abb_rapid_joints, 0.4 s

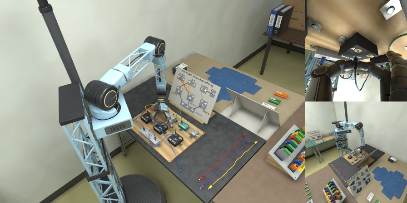R joints -36 82 6 91 -25 54 93, 410 230 71, -36 -61 -70, 86 -50 -1, 5, tips 0 -16 158, 30 95 176, 0 12 160, -30 95 176. Torso joints 846. Camera 100 -960 1393, 17 74 -66, 94 -32 -11
MoveAbsJ [-36.4,81.7,6.1,91.3,-24.8,54.1,93.1], vmax, fine, tool0;
g_MoveTo 5.0;
Set_thumb [0.0,-16.2,158.2];
Set_index [30.3,95.1,176.1];
Set_middle [0.0,12.0,160.4];
Set_ring [-30.3,94.9,176.1];
Set_torso [845.5];

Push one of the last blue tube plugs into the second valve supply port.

MoveAbsJ [-36.4,82.3,6.0,90.9,-24.8,53.8,93.0], vmax, fine, tool0;
g_MoveTo 0.0;
Set_thumb [0.0,-3.8,150.7];
Set_index [30.3,94.1,176.1];
Set_middle [0.0,-7.4,147.4];
Set_ring [-30.3,94.8,176.2];
